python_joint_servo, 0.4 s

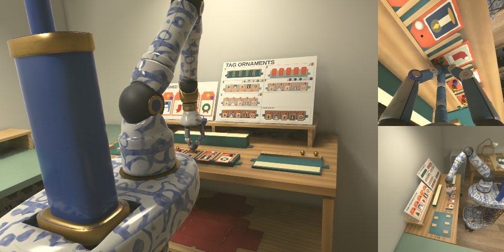R joints 13 37 30 116 -31 35 -82, 463 81 896, 0 0 -100, -50 87 0, 0, tips 0 -7 146, 9 5 147, -6 5 147. Torso joints 584. Base. Camera -490 -428 1248, 85 47 -24, 46 -88 -9
arm.servo_j([0.235, 0.648, 0.527, 2.023, -0.546, 0.615, -1.434])
arm.gripper.move(0.000)
arm.move_thumb(0.000, -0.007, 0.146)
arm.move_index(0.009, 0.005, 0.147)
arm.move_middle(-0.006, 0.005, 0.147)
torso.move(0.584)
base.move(0.000, 0.000, 0.000)

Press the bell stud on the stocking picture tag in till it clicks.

arm.servo_j([0.244, 0.634, 0.537, 2.022, -0.536, 0.631, -1.445])
arm.move_thumb(0.000, -0.001, 0.144)
arm.move_index(-0.001, -0.001, 0.143)
arm.move_middle(0.003, -0.002, 0.142)
